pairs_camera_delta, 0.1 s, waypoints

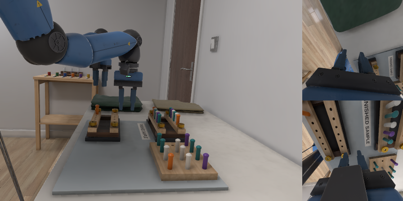R -86 20 770, -7 98 18, 99 4 16, 29. L -250 -83 1073, -7 98 18, 93 13 -35, 38. Base. Camera 1067, 7 -98 -18

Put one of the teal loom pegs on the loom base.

R: position x=+43 y=+10 z=-38 rotation rx=-0.3 ry=+0.7 rz=-0.4 | L: position x=+0 y=+0 z=+0 rotation rx=+0.0 ry=+0.9 rz=+0.3 | base forward=+0 left=+0 turn_left=+0.0
